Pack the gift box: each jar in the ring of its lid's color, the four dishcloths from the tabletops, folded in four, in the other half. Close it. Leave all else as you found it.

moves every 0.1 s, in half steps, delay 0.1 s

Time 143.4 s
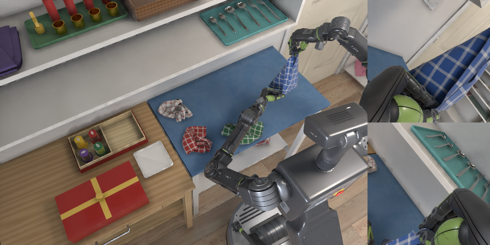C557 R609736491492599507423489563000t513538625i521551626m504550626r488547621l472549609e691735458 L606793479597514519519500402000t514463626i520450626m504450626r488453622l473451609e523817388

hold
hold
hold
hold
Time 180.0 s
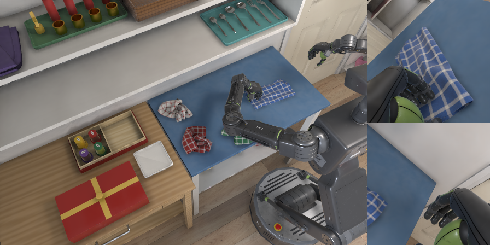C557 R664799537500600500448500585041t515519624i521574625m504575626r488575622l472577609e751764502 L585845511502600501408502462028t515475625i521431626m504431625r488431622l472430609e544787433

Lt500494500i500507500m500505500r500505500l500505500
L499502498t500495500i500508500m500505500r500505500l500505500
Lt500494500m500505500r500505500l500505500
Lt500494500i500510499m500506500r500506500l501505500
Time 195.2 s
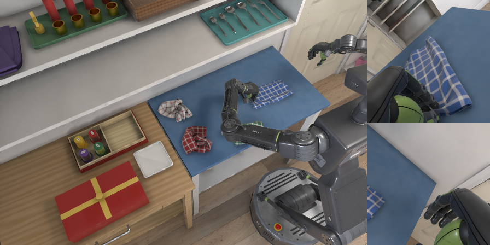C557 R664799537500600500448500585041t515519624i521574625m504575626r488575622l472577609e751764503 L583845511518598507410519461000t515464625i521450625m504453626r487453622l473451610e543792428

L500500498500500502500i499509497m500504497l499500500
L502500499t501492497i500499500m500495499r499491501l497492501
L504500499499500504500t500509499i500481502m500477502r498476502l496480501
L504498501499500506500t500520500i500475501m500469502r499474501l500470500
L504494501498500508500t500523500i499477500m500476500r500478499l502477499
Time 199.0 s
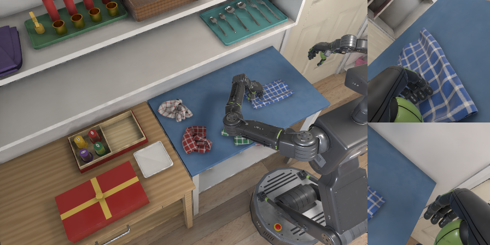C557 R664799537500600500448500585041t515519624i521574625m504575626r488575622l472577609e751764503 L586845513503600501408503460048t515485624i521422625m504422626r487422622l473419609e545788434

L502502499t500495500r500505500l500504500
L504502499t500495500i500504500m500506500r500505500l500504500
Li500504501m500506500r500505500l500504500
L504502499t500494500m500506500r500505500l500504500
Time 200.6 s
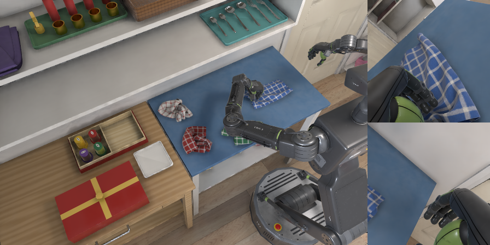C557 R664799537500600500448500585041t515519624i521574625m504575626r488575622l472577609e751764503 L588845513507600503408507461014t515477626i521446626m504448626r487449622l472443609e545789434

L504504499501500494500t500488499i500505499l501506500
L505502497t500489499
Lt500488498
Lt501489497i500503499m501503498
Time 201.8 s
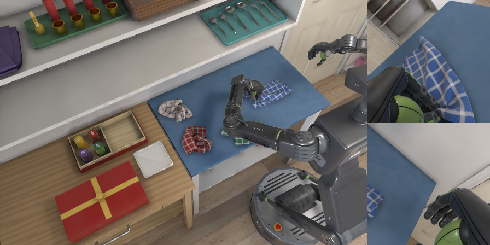C557 R664799537500600500448500585041t515519624i521574625m504575626r488575622l472577609e751764502 L589845513510599504408511461000t516466625i523452625m504452626r487453622l473451610e546791433

L500470500500498500500
L502466500
L506466499500500502500
L508468500499500504500
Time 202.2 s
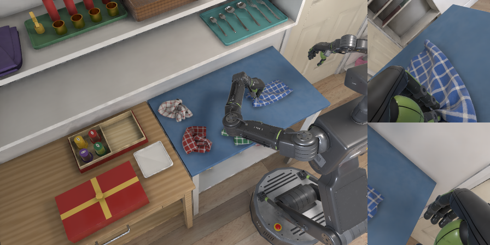C557 R664799537500600500448500585041t515519624i521574625m504575626r488575622l472577609e751764502 L589839514510599504409511461000t516465625i523452625m504452626r487453622l473451610e545788433

L512468503499500504500
L513470505497500503500
L511472505497500503500
L508476502499500504500
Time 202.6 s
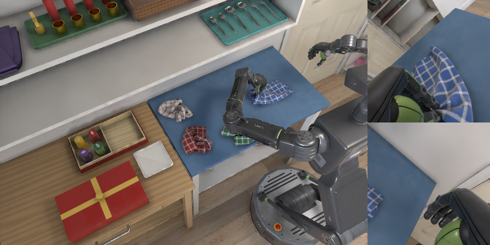C557 R664799537500600500448500585041t515519624i521574625m504575626r488575622l472577609e751764502 L592833515507600502408507460000t516465625i523452625m504452626r487453622l473451610e545785435

L506484499
hold
hold
hold
L491506494
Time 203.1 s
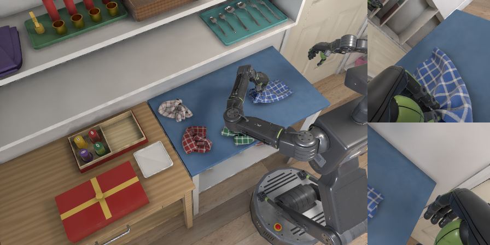C557 R664799537500600500448500585041t515519624i521574625m504575626r488575622l472577609e751764502 L593831515505600502408506460000t516465625i523452625m504452626r487453622l473451610e545783436

L486516491
L480520489
L478522489e494504490
L480524489
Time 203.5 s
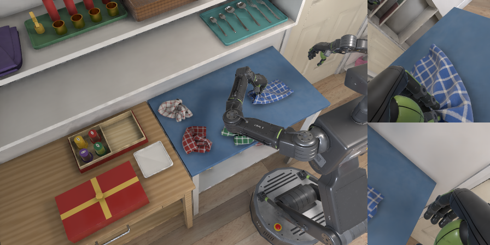C557 R664799537500600500448500585041t515519624i521574625m504575626r488575622l472577609e751764502 L590834514505600502408506461000t516465625i523452625m504452626r487453622l473451610e544785435

L482524490
L484526490
L486526491
L488522491
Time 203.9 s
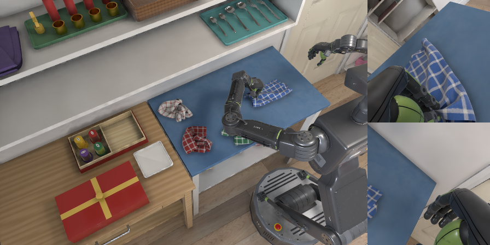C557 R664799537500600500448500585041t515519624i521574625m504575626r488575622l472577609e751764502 L586839512506600502408506461000t516465625i523452625m504452626r487453622l473451610e544787433

L489516493
L495508495
hold
L500498498
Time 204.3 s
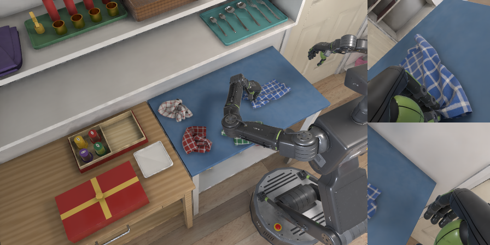C557 R664799537500600500448500585041t515519624i521574625m504575626r488575622l472577609e751764502 L584843511506600502408506460000t516465625i523452625m504452626r487453622l473451610e543788431

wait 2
Lt501482494i498506497m500503498r500497500l499497500
Lt500496497i499491501m500490500r500489501l497487501
Lt499512499i499477501m500475502r499477502l498474501
Lt499518499i500474501m501474500r500473500l501474500
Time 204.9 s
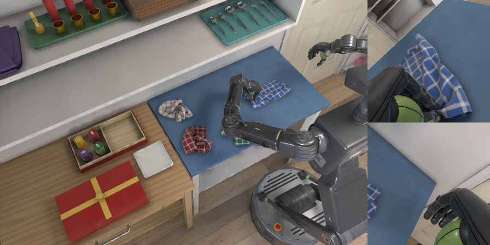C557 R664799537500600500448500585041t515519624i521574625m504575626r488575622l472577609e751764503 L584843511505600502408506460000t516465625i522452625m503452625r487452622l472450610e543788431

Lt499520501i499477499r501479499
Lt500511500m500491498r501490498l502492498
hold
Lm500498500
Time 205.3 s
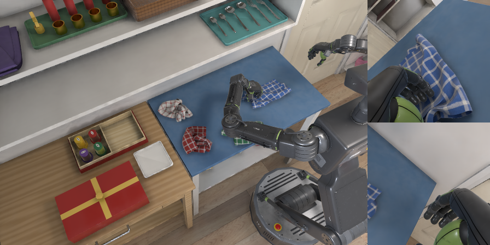C557 R664799537500600500448500585041t515519624i521574625m504575626r488575622l472577609e751764502 L584843511505600502408506460043t515483624i521424626m504425625r488423622l472422610e543788431

Ll500499500
hold
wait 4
R508494500497498505500 L499484498t500502500i500498499m500498500r500497500l500497500
R518488500491496512500 L499468498
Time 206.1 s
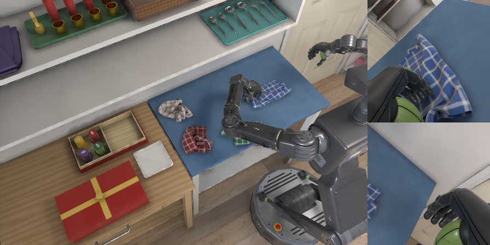C557 R664799537500600500448500585041t515519624i521574625m504575626r488575622l472577609e751764502 L584843511505600502408506460046t515484624i521423626m504423625r488423622l472421609e543788431

R530482503487496520500 L502450499i500498500l500498500
R538478505483494527500 L507440497
R538476503483494529500 L513444499500492500500
R535478500483496527500 L518458502498482501500e492472500
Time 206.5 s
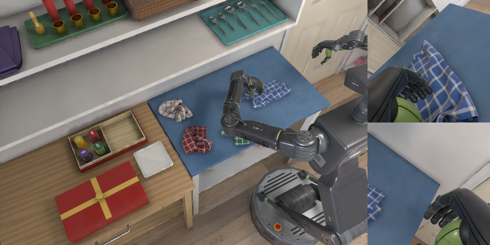C557 R669796538486599490445501584041t515519624i521574625m504575626r488575622l472577609e760764496 L585834511505600502408506461050t515486624i521420625m504421625r487420622l472418609e542785431

R527484500484496523500 L524472503498474501500
R521486499485496521500 L528480504498466501500
R517488498485498521500 L532488503500462500500
R517490498485498519500 L534490502500462500500
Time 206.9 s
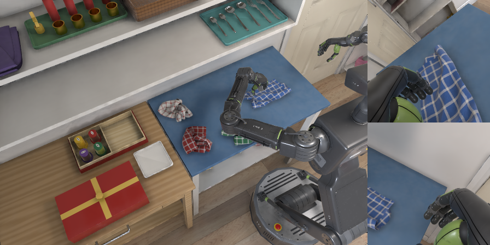C557 R675792538469593478442500582041t515519624i521574625m504575626r488575622l472577609e766764488 L590828513504600501417504444050t515486624i521421626m504421625r487420622l472418609e540780431

R519490498485496519500 L536492502498462500500
R519490496485496521500 L538492505498462500500
R519490496485498521500 L538492505500462502500
R517490496485498519500 L538492505500462502500
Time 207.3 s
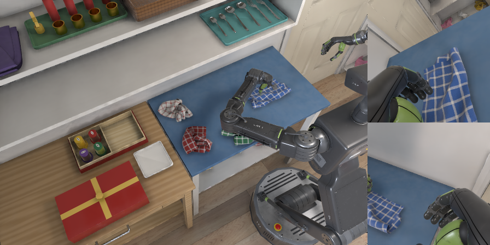C557 R678790537456584467440500580041t515519624i521574625m504575626r488575622l472577609e770764484 L597826514503600501436503423050t515486624i521421626m504421625r487420622l472418609e540777432

R515490495485498519500 L538492505498462500500
R515492495485498519500 L534492504498464500500e520490529
R509494496489498514500 L524496502498472501500
R505496497494498509500e500506498 L516498500500482500500
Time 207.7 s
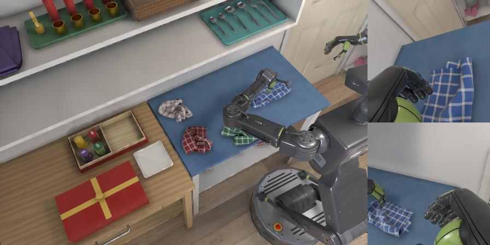C557 R682788537445572458439500579041t515519624i521574625m504575626r488575622l472577609e772763481 L605825516501600501460501409050t515486624i521421626m504421625r487420622l472418609e543775437

R503496497496498507500e500506498 L510498500500488500500
R501494496497498505500e498504500 L510498500500490500500
R499494496497498505500 L510496500500490500500
R501498496495498505500 L511498498498490500500
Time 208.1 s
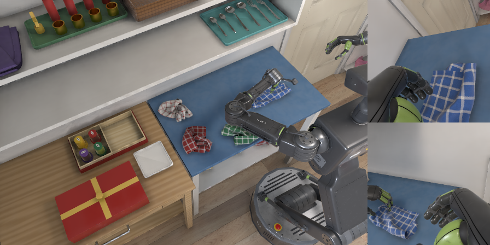C557 R683787536442567455438500579041t515519624i521574625m504575626r488575622l472577609e772764480 L608825516501600501470501405050t515486624i521421626m504421625r487420622l472418609e545775440

R509498498494500507500e500508498 L514498501500486500500e515498516
R513494495493500511500 L526500504500476500500
R516492493491498512500 L536498506500466500500
R514496493491496514500 L542508506498462500500
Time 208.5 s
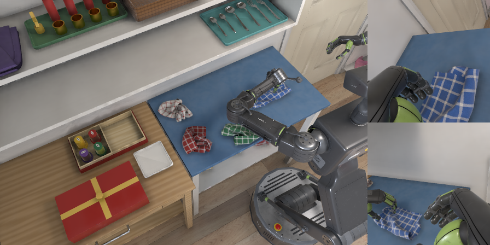C557 R684787536439562452438500579041t515519624i521574625m504575626r488575622l472577609e772767480 L612825517501600501482501402050t515486624i521421626m504421625r487420622l472418609e548776443

R512490494491498514500 L543504510500462500500
R510492494489498514500 L541506509500462500500
R508492494489496512500 L541508509500462500500
R506494493491496512500 L539510507500462500500
